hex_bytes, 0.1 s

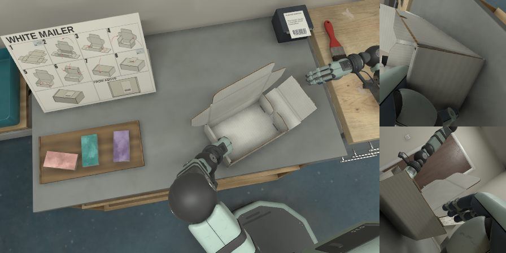R 430 907 455, -69 72 -12, -66 -68 -32, 81, tips 12 -11 103, 18 89 104, 3 90 105, -10 90 102. L 92 988 239, -21 94 28, -87 -4 -50, 4, tips 13 -31 103, 18 -47 103, 4 -48 104, -10 -48 102. Base. Camera 1006, -1 95 31, 100 1 0

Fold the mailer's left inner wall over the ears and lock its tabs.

82B7D98448008008000007FA81880B8017ED80C8007DA7FF8017E77FF800800800800800800FFF800800800800800800800800800800800800800800800
